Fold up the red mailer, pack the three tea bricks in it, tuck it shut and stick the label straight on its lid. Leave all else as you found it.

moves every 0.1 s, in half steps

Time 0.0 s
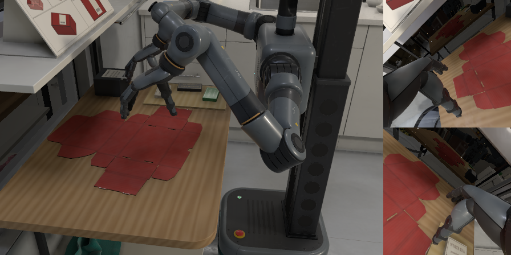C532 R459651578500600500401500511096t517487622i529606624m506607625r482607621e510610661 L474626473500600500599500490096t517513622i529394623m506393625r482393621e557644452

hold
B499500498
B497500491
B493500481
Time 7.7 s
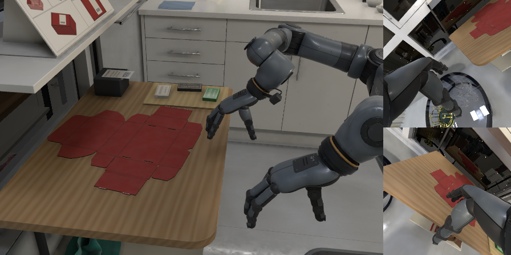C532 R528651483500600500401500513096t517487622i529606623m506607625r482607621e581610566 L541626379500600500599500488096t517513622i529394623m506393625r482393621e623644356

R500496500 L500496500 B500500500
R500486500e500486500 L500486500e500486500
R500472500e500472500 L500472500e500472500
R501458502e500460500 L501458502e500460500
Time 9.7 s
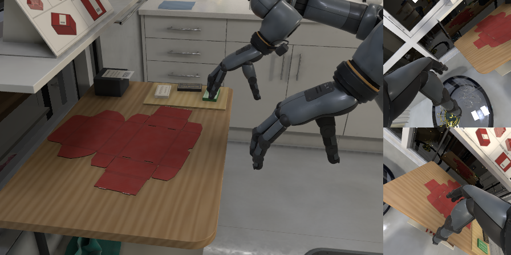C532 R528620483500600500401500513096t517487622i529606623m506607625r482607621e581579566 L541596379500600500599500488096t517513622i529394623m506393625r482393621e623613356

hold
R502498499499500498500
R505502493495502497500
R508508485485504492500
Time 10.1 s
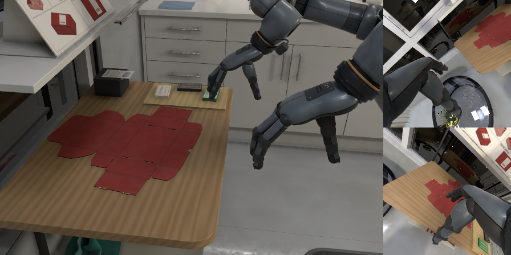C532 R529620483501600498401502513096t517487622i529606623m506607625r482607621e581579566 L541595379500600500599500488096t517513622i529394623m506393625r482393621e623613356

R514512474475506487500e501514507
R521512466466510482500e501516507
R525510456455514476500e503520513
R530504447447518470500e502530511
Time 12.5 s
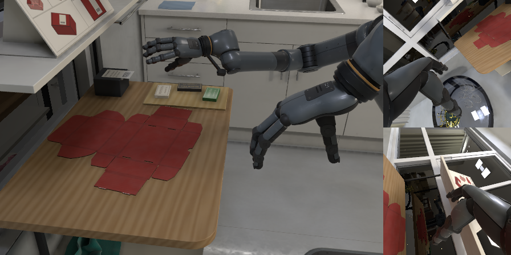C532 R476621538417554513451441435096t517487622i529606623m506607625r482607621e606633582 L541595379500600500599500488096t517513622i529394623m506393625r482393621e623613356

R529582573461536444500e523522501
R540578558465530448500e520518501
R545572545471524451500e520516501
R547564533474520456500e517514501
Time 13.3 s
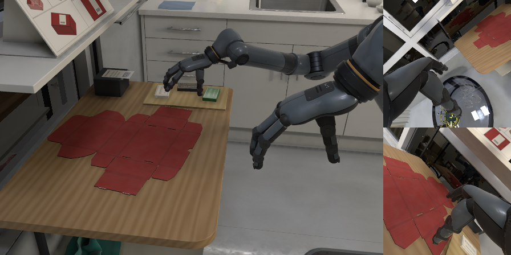C532 R495651555472596500406472480096t517487622i529606623m506607625r482607621e614640583 L541595379500600500599500488096t517513622i529394623m506393625r482393621e623613356

R522518504491504484500e506504500
R513510502496502490500
hold
hold
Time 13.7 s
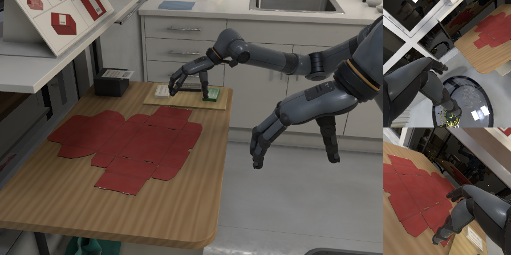C532 R499654555480598496404480483096t517487622i529606623m506607625r482607621e614640583 L541595379500600500599500488096t517513622i529394623m506393625r482393621e623613356

hold
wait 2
L496502498501500502500
L486510493504498502500
L471524485511498504500e485526510
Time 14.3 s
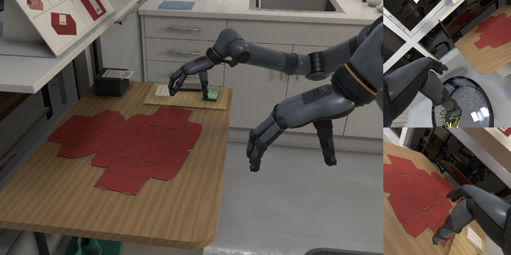C532 R499654555480598497404479483096t517487622i529606623m506607625r482607621e614640583 L539596378499600501599501488096t517513622i529394623m506393625r482393621e623614356

R500500500 L454540481515498505500e476548518
L436556482519496507500e470558526
L420574488519496507500e459568538
L406590505519498507500e449574551
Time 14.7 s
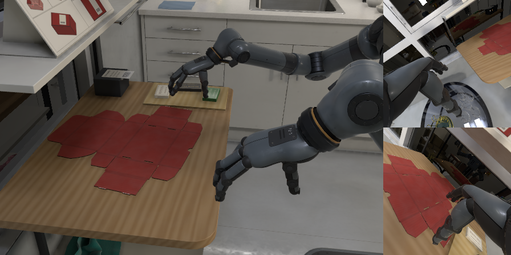C532 R499653555480598497404479483096t517487622i529606623m506607625r482607621e614640583 L526608375495599515599507491096t517513622i529394623m506393625r482393621e616625362

L392608531519502507500e441576566
L383618563515506505500e434572579
L382620602510512505500e427564593
L382614641504518505500e425554606
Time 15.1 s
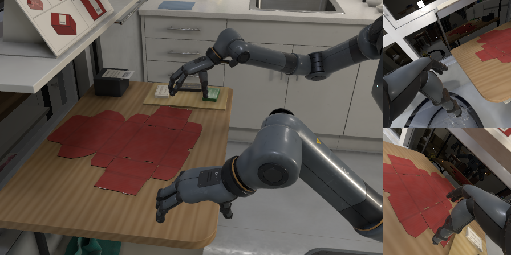C532 R499654555480598497404480483096t517487622i529606623m506607625r482607621e614640583 L498636392494596528598511486096t517513622i529394623m506393625r482393621e602640378

L389602677498522507500e426542616
L406582702492526509500e433528620
L427560716489528512500e441516621
L445538719485530516500e452504615
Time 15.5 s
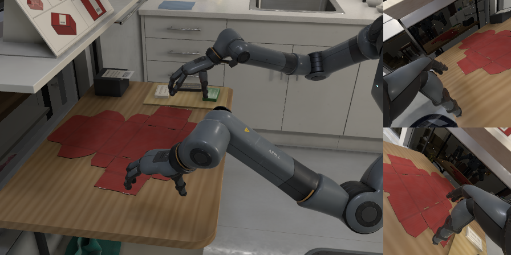C532 R499654555480598497404480483096t517487622i529606623m506607625r482607621e614640583 L479653435493597524593515465096t517513622i529394623m506393625r482393621e587646404

L464520710483532517500e461496607
L481504687483530517500e470492593
L493496653485524516500e483490574
L500494615489518515500e489492555
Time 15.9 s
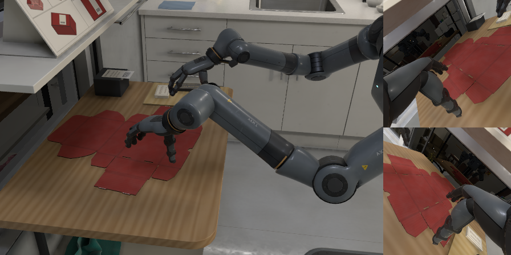C532 R499654556480598497404479483096t517487622i529606623m506607625r482607621e614640583 L475654473486598514581519445096t517513622i529394623m506393625r482393621e579644424

L503494570494512511500e495494534
L502498533
hold
hold
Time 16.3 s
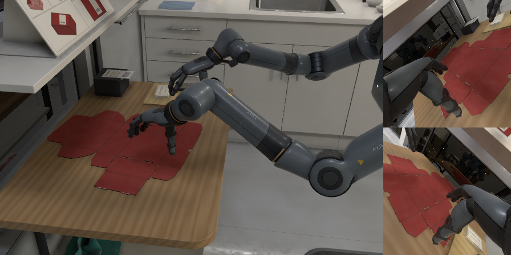C532 R499654555480598497404479483096t517487622i529606623m506607625r482607621e614640583 L475653479483598512579521442096t517513622i529394623m506393625r482393621e579644429

hold
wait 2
Lt501500500i500499500
Lt520488503i501493497m500496500r500499500
Lt550459496i502480489m500486497r499492497
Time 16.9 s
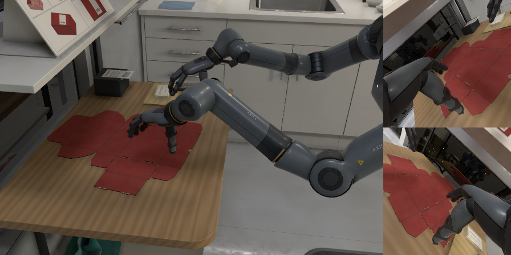C532 R499654555480598497404479483096t517487622i529606623m506607625r482607621e614640583 L475653479483598512579521442096t530506624i529391622m506390625r482392621e579644429

Lt558429478i503472482m500473491r498484493
Lt533413459i504469474m500464482r497471483
Lt496424457i502481482r498478486
Lt479454473m500487489r499487490
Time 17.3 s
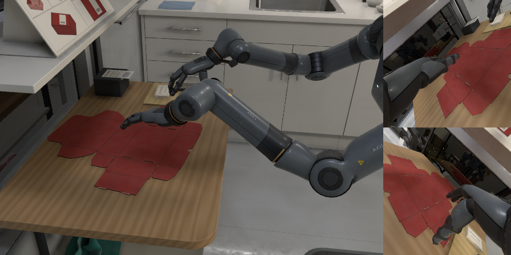C532 R499654555480598497404479483096t517487622i529606623m506607625r482607621e614640583 L475653479483598512579521442036t575410580i533361601m506353607r479364605e579644429

Lm500493492r499492492
Lt488493497m500495495r499493493
Rt501500500i500501500 Lt494496498
Rt520512503i501507497m500504500r500501500
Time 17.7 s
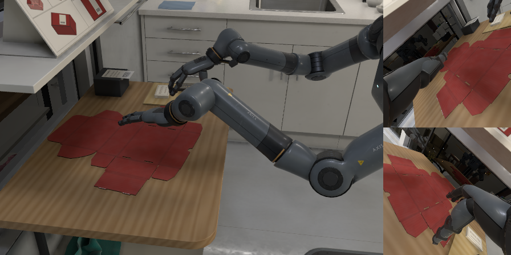C532 R499654555480598497404479483096t517487622i529606623m506607625r482607621e614640583 L475653479483598512579521442027t559398574i533361601m506347601r478356598e579644429

Rt550541496i502520489m500513497r499509497 Lr500499499
Rt558571478i503528482m500532488r498516493 Lt499500500
Rt533587459i504531474m500533485r497527484 Lt501500500
Rt496576457i502519482m500527483r497528480 Lt499500500
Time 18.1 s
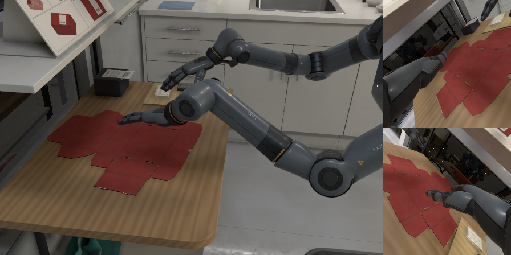C532 R499654555480598497404479483063t582555602i532632608m506638615r480625613e614640583 L475653479483598512579521442026t558397574i533361601m506347602r478355597e579644429

Rt479546473m500514489r498519484
Rm500508492r499507492 Lt499500500
Rt488508497i500504495r500502497
R500510500 L500508500
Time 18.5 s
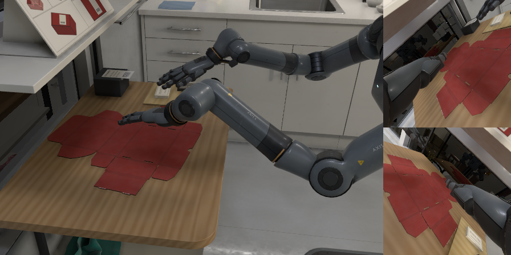C532 R499654555480598497404479483027t560602575i533640601m506653602r478643598e614640583 L475653479483598512579521442026t557397574i533361601m506347602r478355597e579644429

R500548500 L500546500e507508478
R500586500t500500499 L501586502e516518475
R502604499 L502606499i500497496
R502598499t499500500 L500598500e516518491
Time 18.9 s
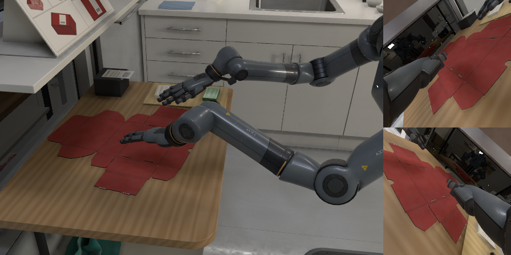C532 R499669555480598496404480483027t559603574i533640600m506653601r478644597e618645580 L475669479483598512579521442026t557397574i533361601m506347602r478355597e582647426

R503584500 L501584502e509508486
R501568502 L502568499e508506493
R500560500 L502562499
R502554499 L500554500
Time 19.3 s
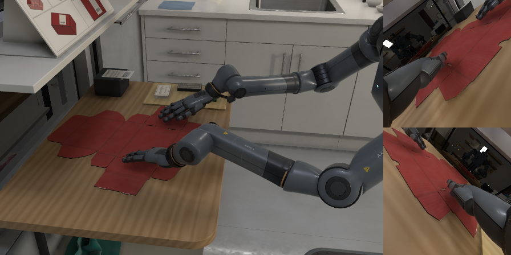C532 R499687555480598496404480483027t558603574i533640600m506653601r478644597e620649577 L475687479483598512579521442026t557397574i533361601m506347602r478355597e584649424

R500532500 L500530500
hold
hold
R502498499
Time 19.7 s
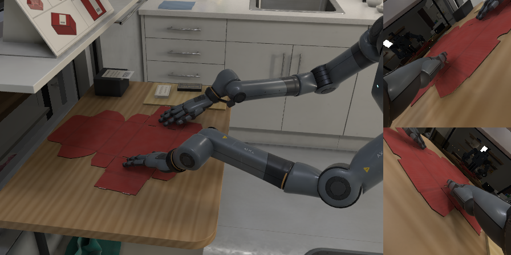C532 R499689555480598497404479483027t557603574i533640600m506653601r478644597e620650576 L475689479483598512579521442026t557397574i533361601m506347602r478355597e584649425

L500502500
R500504500 L500504500
R500506500 L500506500
R500508500 L500508500
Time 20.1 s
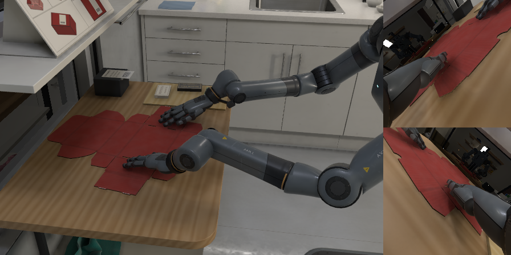C532 R499690555479598497404479483027t557603574i533641599m506653601r478644597e620650576 L475690479483598512579521442026t557397574i533360601m506347602r478355597e584649425

R500510500 L500508500
R500510500i500502497 L500510500
R504508499i500502496 L504512499i500497496
R514508495500498497500i500502496m500499501 L519514494499498498500i500497496
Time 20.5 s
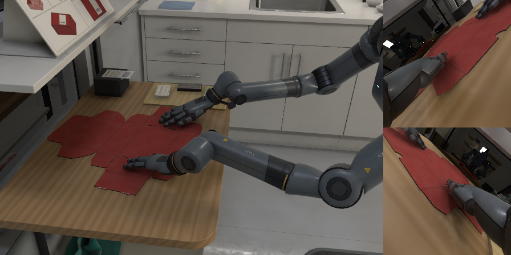C532 R499691555478598496404478483028t557603574i533642598m506654600r478644597e621651575 L476691479482598513579522442028t557397574i533358598m506346600r478355597e585649425

R527508492500496497500i500502496 L535512488i500497496
R542508487500496497500i500501497m500498502 L554508482499496498500i500498496r500499499
R552508483500494497500i500501497m500497503 L565508477497494497500r500499499
R558508481500494497500i500501497m500497504 L571508475499494496500i500499497m500503503r500501500
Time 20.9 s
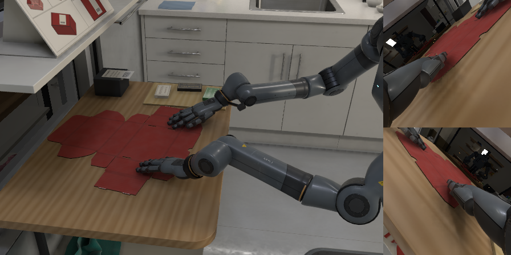C532 R507691553478597495404478481029t557603574i533643597m506654599r478644597e628652577 L485692476481597512580522445029t557397574i533357596m506345599r478354596e595657420

R561510481502494496500i500501496m500497504 L577510475499494496500i500499497r500502501
R562510480502492496500i500501495m500496505 L578510474497494497500i500499496m500504504
R561510478500492497500i500501496 L578510474497494497500r500501501
R559510480499494496500i500499500r500499502 L578510474499494496500i500498495r500501502
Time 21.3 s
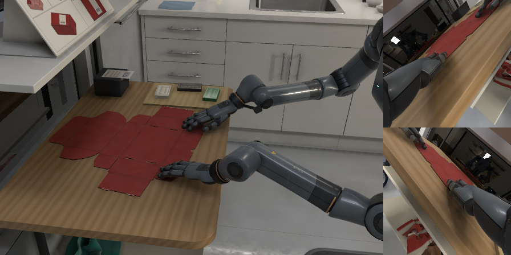C532 R521692548477597495406477475030t557603574i534644592m506655598r478645596e639654579 L504692470480597512583523449030t557397574i534356593m506345598r478355595e611664415

R559510480500494494500i500498504m500495506 L578510474499494496500i500501501
R562510480500492494500m500494507 L577510475498494494500i500502504m500506507
R562510480500492494500i500500501r500499501 L577510475498494494500m500506508r500502503
R562512480500494494500i500499502m500493507 L577512475499494496500m500507508r500503503
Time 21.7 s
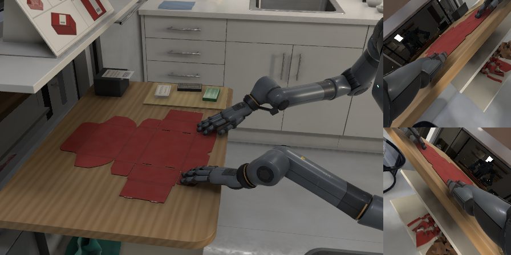C532 R534692543477597494407477471030t557603574i533644594m506655598r478646596e650654581 L520693465479597511585523453030t557397574i534356594m506344598r478354595e627667411

R559512480500494494500m500493508 L574512475498494494500m500506507r500502502
R549512483500494494500m500492509 L564512479498494494500i500501502m500507508
R541512486502494493500i500498503r500498502 L552514481i500501502m500507508r500503503
R536512487m500491510 L545512484499496493500i500502503m500508509
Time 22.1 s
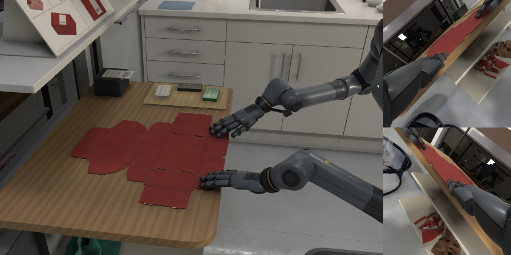C532 R542692540477597493408476468030t557603574i533644595m506655599r478645596e659653581 L531693461478597510586524455030t557397574i534356595m506345598r478355596e642667409

R532512488501496492500i500498503r500497503 L539512487498496491500m500509510r500503504
R520512493i500497504m500490510 L523512490i500501502m500509510
R510514499502498493500i500498503m500490510 L509514495m500509510r500503504
Ri500498503m500490510r500498503 Lm500510511
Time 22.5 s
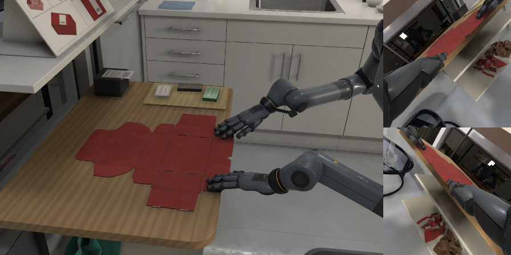C532 R546692539477597492409476467029t557603574i533643596m506654600r478644597e663652581 L536693460478597510587524457029t557397574i533356596m506345599r478355596e647666408

Ri500497504 Li500502502r500503503
R503510500i499495505m500490511 L503512497i500502502m500510511
R503498500m500490511r500499501 L503498497
R498486501i499495505m500490510r500498502 L496486498r500503503
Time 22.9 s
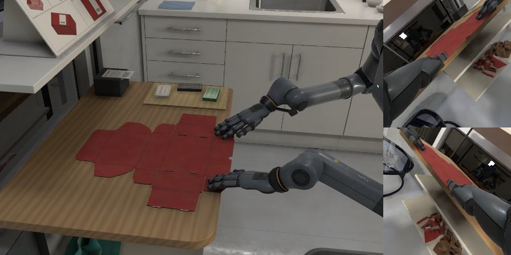C532 R546690538478597492409476467025t557603574i533639601m506651604r478643599e663652581 L537691460479597510587523457026t557397574i533360600m506348603r478357599e647666408

R478486509502500493500i500501498r500500499 L473486503498506494500i500500499m500508508r500501501
R457488514500502494500i500504495m500494506r500501498 L450488507499512496500i500498497m500508507r500498498
R444490515502504496500i501506493m500495505r500502498 L436490509499514496500m500506505
R444490512500504497500 L434490507497514497500m500503503
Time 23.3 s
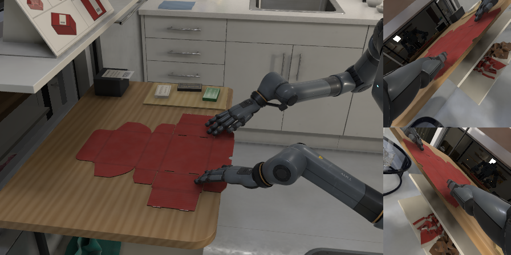C532 R539688541480598493408479468022t557603574i533639601m506644610r478644597e654652583 L528689461482598511584521450022t557397574i533361601m506355610r478356598e635666406

R447488512m500499501 L433488503499514498500m500501501
R450488512502504499500m500502498 L435488501500514500500i500497496m500499499
R450492510m500507494 L436490500500512500500m500494494
R454500508500502500500m500508492 L441498499500510500500m500492492
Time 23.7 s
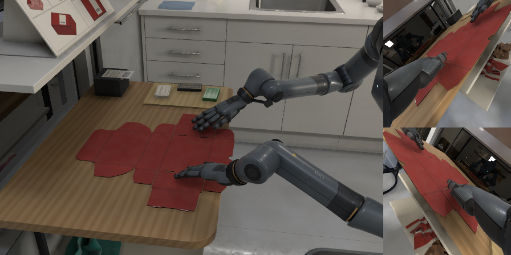C532 R526686543481598494407480470024t557603574i533640600m506648607r478644597e643652583 L512686461484598512578520441023t557397574i533361601m506353607r478356597e618664404

R461512507m500506494 L450512501501506502500m500493493
R467520505m500503496 L462522502501502502500m500496496
R481514503m500500499 L480516502m500498498
Rm500500499
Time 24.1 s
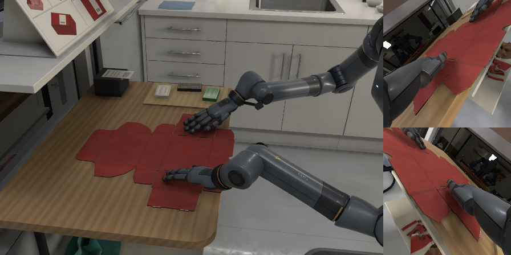C532 R520689545481598494407480470025t557603574i533640600m506649606r478644597e638652581 L505689462484598513577521440026t557397574i533361601m506347602r478356597e611662404

Rm500502498
Rm500503496
R500502500m500504495
R500506500 L500506500
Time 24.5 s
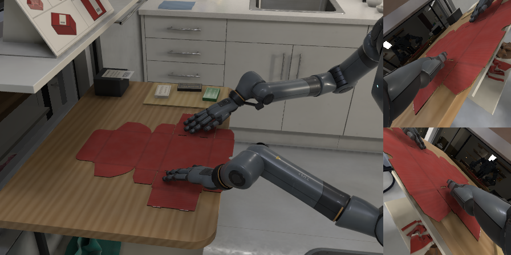C532 R520689545480598494407479470025t557603574i533640600m506650605r478644597e638652581 L505689462483598513577521440026t557397574i533361601m506347601r478356597e611662405

R500508500 L500510500
R500510500 L501512502
R500512500 L501512502
R500512500m500502497 L500514500i500497497
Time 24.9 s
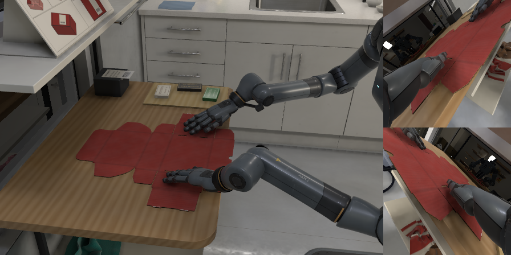C532 R520690545479598494407478470026t557603574i533640600m506652603r478644597e638652581 L505691462483598513577522440027t557397574i533359599m506346601r478356597e612662405

R504510499i500503496m500502496 L504514499i500497497
R522510494m500502496 L523512496i500498497
R540510488500498497500i500502496m500502496 L545510490i500499497m500502502
R556510485i500502496m500501498 L563508484497498497500i500498497m500503503
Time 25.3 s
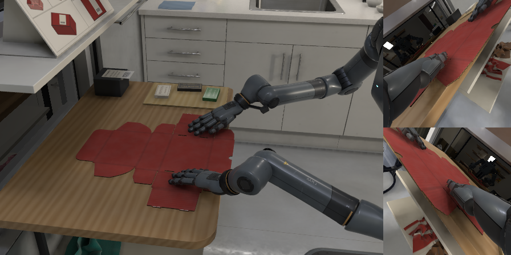C532 R526691543479597493407478470028t557603574i533642598m506654600r478644597e642653581 L511692460482597514577523440030t557397574i534356594m506344598r478354595e616663403

R565508483502496496500m500501497 L574510481i500501500m500504504
R566508482502496496500i500501496m500500498r500500499 L575510479499498496500i500502502m500504505r500502502
R562510483m500501496r500499500 L571510480499498496500i500502503m500504504
R552510486500496497500i500499498m500501496r500499501 L559512483i500503504m500504505r500503503
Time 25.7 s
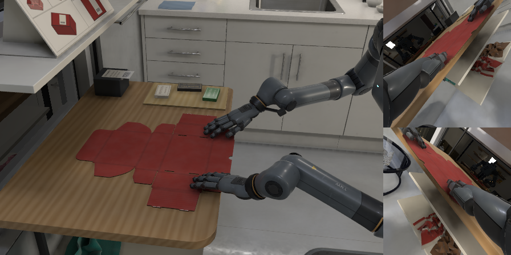C532 R539692539479598493408478468030t557603574i533644594m506656596r478645595e654654581 L526693456481597514578523442030t557397574i534356594m506344597r478354595e632664399

R540508488i500498500m500497500 L546514489498498494500i500501502m500505505r500503504
R522506494i500499500m500498502r500499502 L526512493i500502503m500506507
Rm500498504r500498503 Li500503504m500507508
Ri500500501m500498505r500497504 Lm500508509
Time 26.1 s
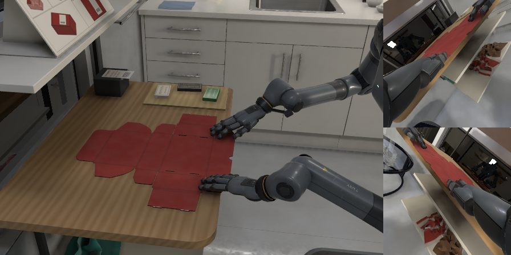C532 R543692538479597493408477467029t557603574i533643593m506655596r478646595e659653581 L530693456481597514578523442030t557397574i534356595m506345598r478354595e638664398

Ri500499502m500497505r500497503
R500502500i500499503m500497505r500496504 L503510497i500504504m500508509
R500490500i500500502m500497505r500497503 L503496497m500508510
R495478507502504496500i500500503m500497505r500497503 L496484495498498494500m500506508r500503504
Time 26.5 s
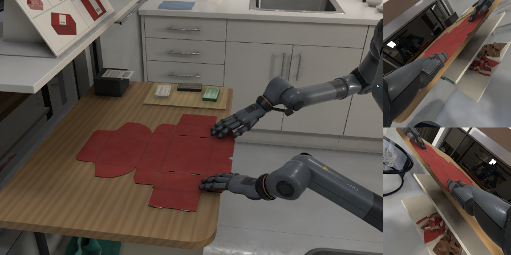C532 R543691538479598493408478467029t557603574i533643595m506654601r478643598e659653581 L531691455482597513579523442027t557397574i533359598m506347602r478356598e638664398

R473478527502514496500m500497504 L467482489496488495500m500507508r500503503
R452482545500526497500i500499501m500499501r500501499 L437486483497478497500i500499499m500505505r500500499
R440488550500530497500i500500499m500501498 L425488484499472496500i500498498m500502502r500498498
R439490546502532499500i500500499m500501498 L426488488499472498500
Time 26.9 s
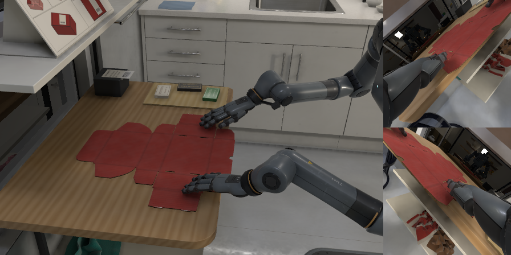C532 R535687546480598496404480482027t557603574i533642597m506652603r478643598e652655579 L520689452482598510586520454025t557397574i533358597m506352607r478357598e629665403

R442488537500532500500r500501499 L428486494499472498500m500498498r500499499
R441486530500532500500 L429484498499472498500m500496495
R437488526500530500500 L429484507498472501500m500496495
R438492520502528499500 L431490513498474501500m500497496r500501500
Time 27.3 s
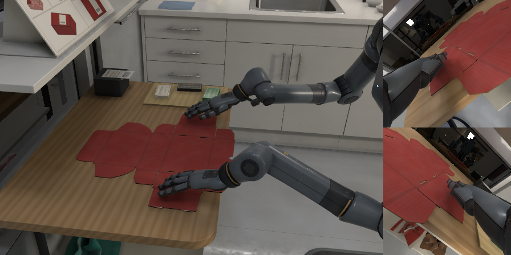C532 R520685554481598501402481508028t557603574i533643596m506653601r478644597e641658573 L502685452482598505595519475027t557397574i533358597m506348603r478358600e617665412

R445500514503522500500 L441500512500482500500e449488524
R454510508501514502500 L450508510498488501500r500501500e453484501
R460520506 L458520507r500496495e463486500
R467524505501502502500 L466524506
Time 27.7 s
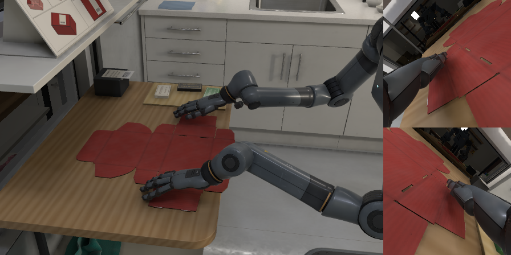C532 R511687556482598503403481517028t557603574i533643596m506653601r478644597e630659568 L492687454481598503597519483028t557397574i533358597m506347601r479361603e606662416

R481518503 L480516504
hold
hold
hold
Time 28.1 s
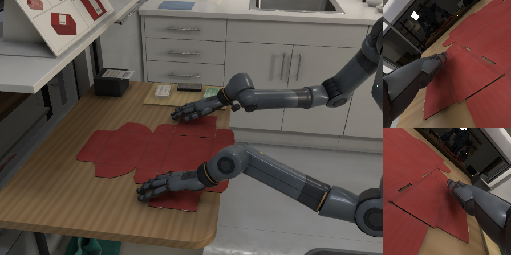C532 R508689557481598503403481517028t557603574i533643596m506653601r478644597e629659567 L490689455481598503597519482028t557397574i533358597m506347601r479359601e605662416

hold
R498504501 L498504501
R500506500 L500506500
R502506499 L500506500
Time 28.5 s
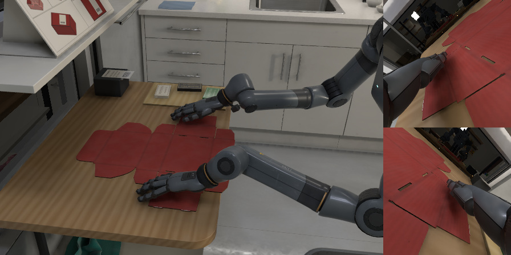C532 R508690557481598503403481517028t557603574i533643596m506653601r478644597e629659567 L490690455481598503596519482028t557397574i533358597m506347601r479359601e605662416

R504506499 L504508499
R513506499 L514508498502498499500r500497496
R523506496 L527508495r500497496
R532506494500498500500m500500501 L536508490m500501501r500497496
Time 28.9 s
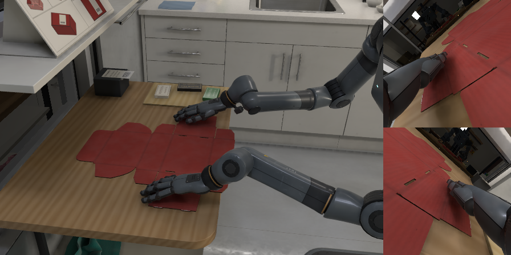C532 R511691556481598504403480517028t557603574i533643596m506653601r478644597e632660567 L493691454481598503597520483028t557397574i533358597m506347600r478357599e608663416

R540508491 L543508489499498498500m500501502r500498496
R543506489i500499502 L549508486r500498496
R546506486499498498500i500499502 L553506485500498497500r500498496
R549506486m500497503 L555508484r500499496
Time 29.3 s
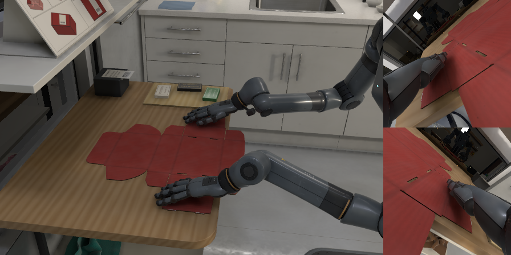C532 R520692554480598503403480516029t557603574i533644595m506655600r478644597e640661567 L503692451480598503597520484029t557397574i533357596m506346600r478356598e618666413

R551506485500498497500 L555508484500498497500r500499496
R546508486m500498502 L551508485r500500498
R540508488i500498502m500498502 L546508486500498497500r500501501
R532508491 L538508488r500500502
